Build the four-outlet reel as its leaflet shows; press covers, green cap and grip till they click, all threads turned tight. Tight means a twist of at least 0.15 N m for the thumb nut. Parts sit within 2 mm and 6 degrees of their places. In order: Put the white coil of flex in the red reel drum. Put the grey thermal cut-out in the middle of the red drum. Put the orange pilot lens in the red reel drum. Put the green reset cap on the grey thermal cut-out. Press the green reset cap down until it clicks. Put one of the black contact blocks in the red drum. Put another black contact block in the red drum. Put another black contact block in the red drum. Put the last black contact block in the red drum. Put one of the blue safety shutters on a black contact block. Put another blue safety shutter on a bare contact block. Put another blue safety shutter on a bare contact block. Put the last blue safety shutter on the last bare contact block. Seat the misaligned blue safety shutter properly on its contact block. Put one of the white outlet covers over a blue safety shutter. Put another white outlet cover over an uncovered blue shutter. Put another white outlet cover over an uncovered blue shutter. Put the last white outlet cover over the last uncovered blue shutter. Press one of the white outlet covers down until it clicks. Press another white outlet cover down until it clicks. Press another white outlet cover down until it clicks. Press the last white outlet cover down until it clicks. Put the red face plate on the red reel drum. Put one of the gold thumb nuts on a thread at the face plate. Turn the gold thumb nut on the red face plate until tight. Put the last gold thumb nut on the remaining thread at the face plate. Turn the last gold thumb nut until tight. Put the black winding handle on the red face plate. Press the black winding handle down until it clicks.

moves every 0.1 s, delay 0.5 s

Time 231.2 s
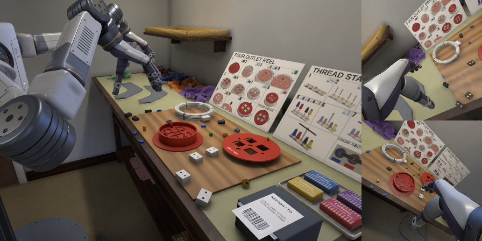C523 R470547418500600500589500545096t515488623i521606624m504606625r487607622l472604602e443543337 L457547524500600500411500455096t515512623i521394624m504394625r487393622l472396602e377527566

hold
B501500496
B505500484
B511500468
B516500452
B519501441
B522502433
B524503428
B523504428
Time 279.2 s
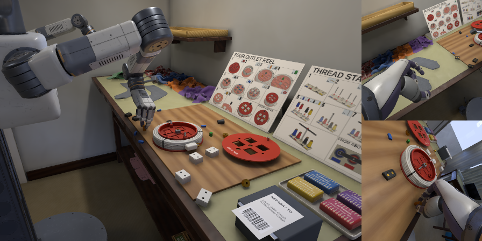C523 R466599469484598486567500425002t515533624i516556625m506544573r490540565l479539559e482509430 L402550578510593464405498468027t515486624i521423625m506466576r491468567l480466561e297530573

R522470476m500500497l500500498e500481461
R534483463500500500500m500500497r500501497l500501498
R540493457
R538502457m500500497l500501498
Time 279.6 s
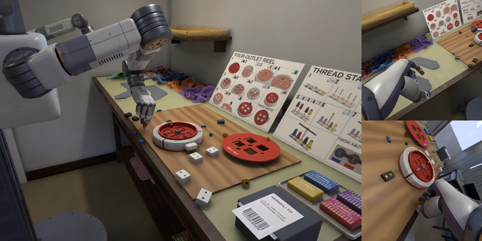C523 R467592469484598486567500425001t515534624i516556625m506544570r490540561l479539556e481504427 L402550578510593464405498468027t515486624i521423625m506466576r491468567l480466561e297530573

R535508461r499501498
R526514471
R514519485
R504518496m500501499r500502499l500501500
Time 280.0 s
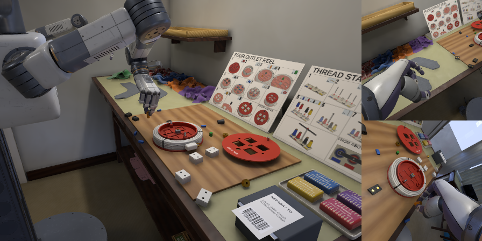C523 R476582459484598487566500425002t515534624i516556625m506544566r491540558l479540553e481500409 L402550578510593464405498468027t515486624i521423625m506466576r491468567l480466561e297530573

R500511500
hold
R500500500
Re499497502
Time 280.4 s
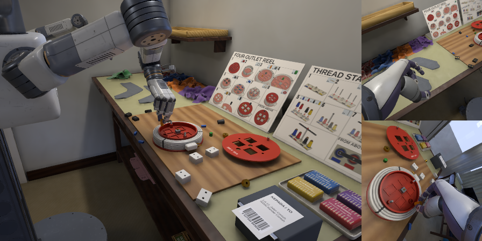C523 R488585445484598487566501425002t515534624i516556625m507544564r490541556l479540551e483504396 L402550577510593464405498468027t515486624i521423625m506466576r491468567l480466561e297530573

hold
hold
hold
hold
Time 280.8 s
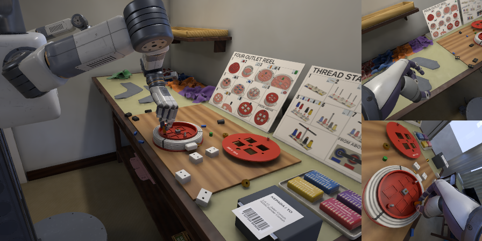C523 R488589445485598486566500425002t515534624i516556625m507545563r490543556l478541551e483505397 L402550578510593464405498468027t515486624i521423625m506466576r491468567l480466561e297530573

R501501499504500504500
R502502498508500507500
R504502496511500510500
R504502496511500510500
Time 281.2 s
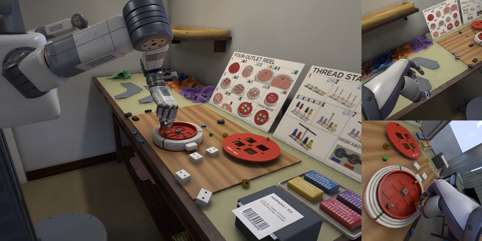C523 R488589445485598486566500425002t515534624i516556625m507545563r490543556l478541551e483504397 L402550578510593464405498468027t515486624i521423625m506466576r491468567l480466561e297530573

R504502497511500510500
R503503498511500510500
R503504497510500509500
R502505497508500507500
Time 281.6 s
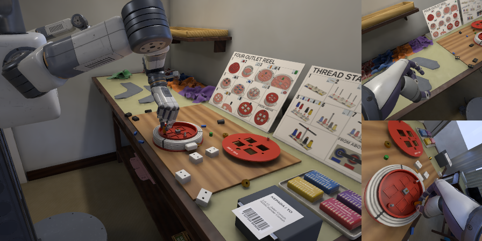C523 R488589445477597494566511426002t515534624i516556625m507545563r490543556l478541551e483506391 L402550578510593464405498468027t515486624i521423625m506466576r491468567l480466561e297530573

R502504497505500504500
hold
R501501499500500500500e500505497
R501501499498500498500e502507501
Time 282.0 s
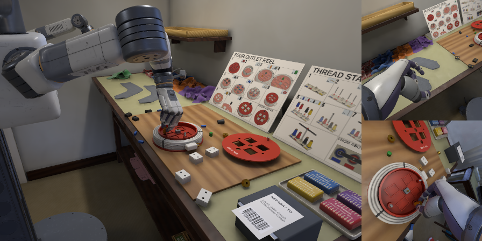C523 R489590444464593508563531429002t515534624i516556625m507545563r490543556l478541551e481511380 L402550578510593464405498468027t515486624i521423625m506466576r491468567l480466561e297530573

R500500501494500494500
R498500503490500491500
R496500504489500490500
R496501504490500491500
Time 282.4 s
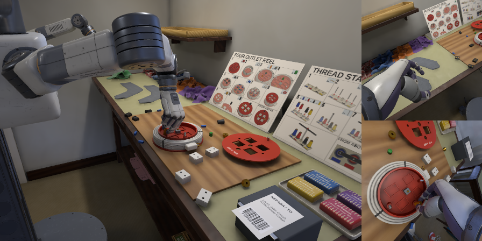C523 R490591443461591512562536430002t515534624i516556625m507545563r490543556l478541551e481513377 L402550578510593464405498468027t515486624i521423625m506466576r491468567l480466561e297530573

R497501503492500493500
R498501502492500493500
R497502503492501493500
R497503504491500492500
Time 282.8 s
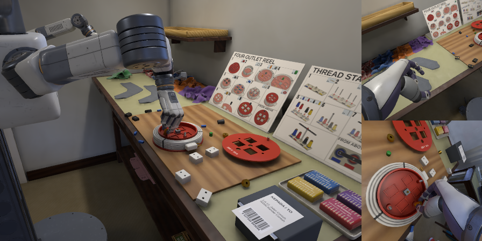C523 R489591444470595502565522427002t515534624i516556625m507545563r490543556l478541551e483512383 L402550578510593464405498468027t515486624i521423625m506466576r491468567l480466561e297530573

R498502503494500495500
hold
hold
hold
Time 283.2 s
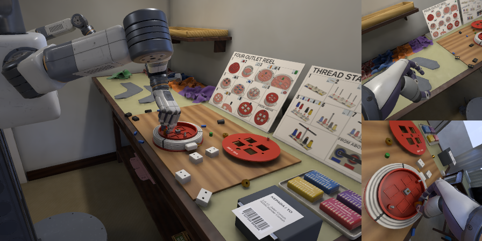C523 R489592444480598492566507425002t515534624i516556625m507545563r490543556l478541551e484510392 L402550577510593464405498468027t515486624i521423625m506466576r491468567l480466561e297530573

hold
hold
Rt500503499i500496499
Rt500499500i500499500
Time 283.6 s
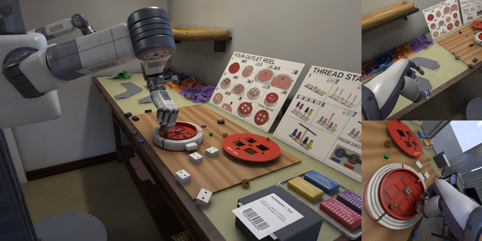C523 R488593445484598486566500425002t515534624i516556625m507545563r490543556l478541551e485510396 L402550578510593464405498468027t515486624i521423625m506466576r491468567l480466561e297530573

Rt500498500i500502500
Rt500497500i500503500
hold
Rt500499500
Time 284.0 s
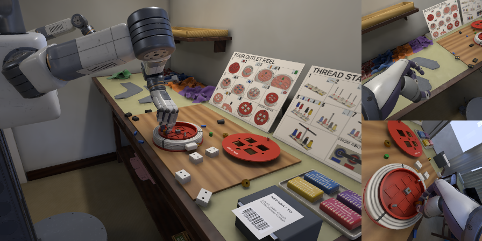C523 R488593445484598486566500425002t515534624i516556625m507545563r490543556l478541551e485510396 L402550578510593464405498468027t515486624i521423625m506466576r491468567l480466561e297530573

R500496500t500501500i499503500m500498503r500498504l500499502
R500487500i499503500m500499503r500499503l501498505
R504481501500497500500m500499507r500498507l500499504
R510481502501493499500t500500501m500500504r500500504
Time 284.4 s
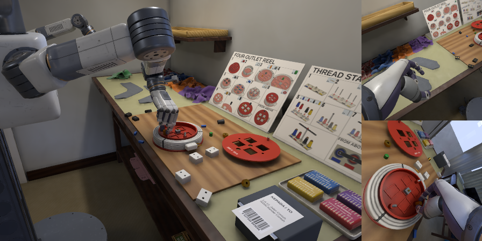C523 R488592445484598486566500425007t515531624i516559625m507545563r490543556l478541551e485510396 L402550578510593464405498468027t515486624i521423625m506466576r491468567l480466561e297530573

R517487503502487499500i500501500r500500504l500500502
R522493504503483499500m500500502r500500502e496494487
R524497504503480499500r500500502
R525499505503479498500m500500502r500500502l500500502
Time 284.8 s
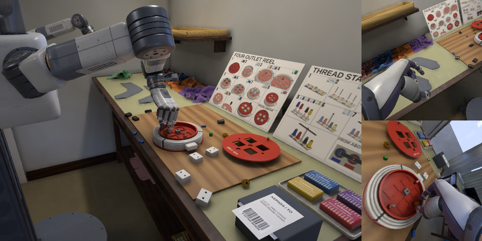C523 R489588445484598486567500426007t515531624i515562625m507544567r490541560l478540555e484508395 L402550578510593464405498468027t515486624i521423625m506466576r491468567l480466561e297530573

R525500505503479498500m500500502r500500502
R525500504504479498500m500500502r500499501
R525500504504480499500m499500502r500499501l501500501e498514477
R526500504504480499500m499500502e498516477
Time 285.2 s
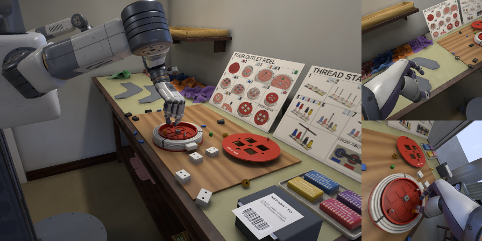C523 R497585446488598487581502441007t515531625i515563626m507544570r490541564l478540557e483506391 L402550578510593464405498468027t515486624i521423625m506466576r491468567l480466561e297530573

R526500504503480499500
R526500504504479498500
R525500504504479498500m500500501
R525501504504480498500
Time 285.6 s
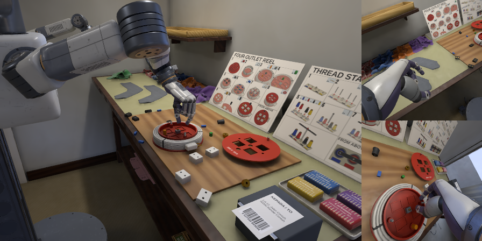C523 R507585448494599488594502466007t515531625i515563626m507543572r490540566l478540559e482509383 L402550578510593464405498468027t515486624i521423625m506466576r491468567l480466561e297530573

R526503505503480499500e497516482
R526506504503480499500
R527509504504479500500
R527511504504479500500
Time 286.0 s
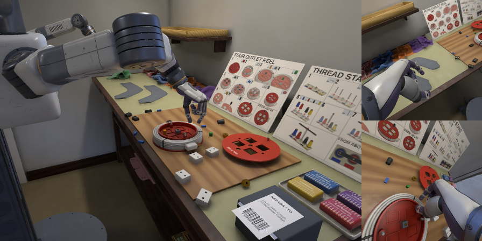C523 R517585450498600492600502494007t515531625i515563626m506543574r490540566l479540559e480513376 L402550578510593464405498468027t515486624i521423625m506466576r491468567l480466561e297530573

R525513504504480500500
R522512504503483501500
R516509503502488501500
R508504501501493500500
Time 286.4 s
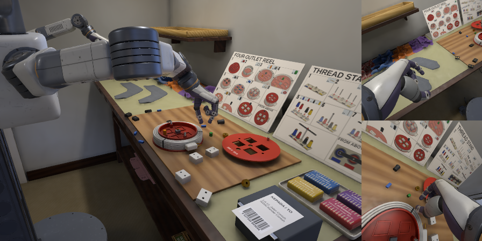C523 R527587452500600496598501521007t515531625i515563626m506543574r490540566l479540559e479519370 L402550578510593464405498468027t515486624i521423625m506466576r491468567l480466561e297530573

R502501501
hold
R500500500
hold
